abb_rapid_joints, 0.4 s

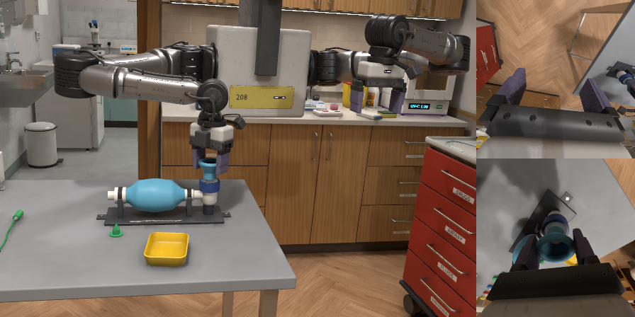R joints 88 56 -95 132 84 -86 123, 381 -218 135, 0 0 -100, 72 69 0, 57. L joints 103 39 -86 108 104 -98 70, 479 155 301, 0 0 -100, 0 -100 0, 94. Torso joints 349. Base. Camera 1420 -442 474, -92 26 -29, 26 97 6
T_ROB_R: MoveAbsJ [88.1,55.7,-95.5,132.2,84.4,-85.5,122.9], vmax, fine, tool0;
T_ROB_R: g_MoveTo 56.5;
T_ROB_L: MoveAbsJ [103.2,39.2,-86.1,108.0,103.7,-98.3,70.2], vmax, fine, tool0;
T_ROB_L: g_MoveTo 94.0;
Set_torso [348.8];
Set_base [0.0,0.0,0.0];

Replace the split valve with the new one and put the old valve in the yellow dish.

T_ROB_R: MoveAbsJ [88.9,55.8,-94.8,132.3,85.7,-86.3,122.9], vmax, fine, tool0;
T_ROB_R: g_MoveTo 46.6;
Set_base [0.0,-0.1,0.0];
